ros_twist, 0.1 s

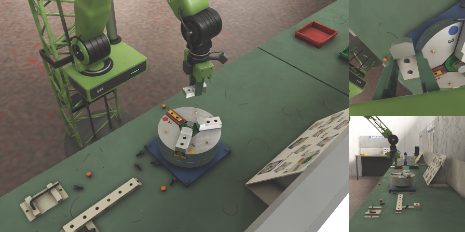R 667 25 153, 0 1 -100, 94 -35 0, 32. Base. Camera 1163 -586 838, -48 50 -72, 70 71 2

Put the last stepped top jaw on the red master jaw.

twist: {linear: {x: 0.028, y: -0.131, z: -0.016}, angular: {x: 0.01, y: 0.02, z: -1.54}}
gripper: {position: 0.000}
cmd_vel: {linear: {x: 0.000, y: 0.000}, angular: {z: 0.00}}
